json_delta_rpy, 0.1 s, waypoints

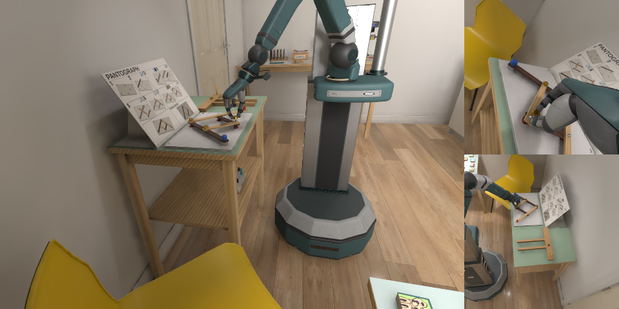R 376 -410 866, 0 0 -100, 59 -81 0, 4, tips 16 33 124, 16 60 125, 7 44 63. Base. Camera 1284 -164 1174, -85 -25 -46, -25 97 -7

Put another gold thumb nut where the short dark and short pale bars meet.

{"arm": {"position": {"x": -0.8, "y": 0.6, "z": -2.1}, "rotation": {"roll": 0.1, "pitch": -0.2, "yaw": -0.5}, "grip": 0.00, "thumb": {"thumb_x": 1.8, "thumb_y": 11.1, "thumb_z": -3.1}, "index": {"index_x": 1.2, "index_y": -9.9, "index_z": -3.1}, "middle": {"middle_x": -0.1, "middle_y": 0.0, "middle_z": -0.1}}, "base": {"forward": 0.1, "left": 0.0, "turn_left": 0.0}}
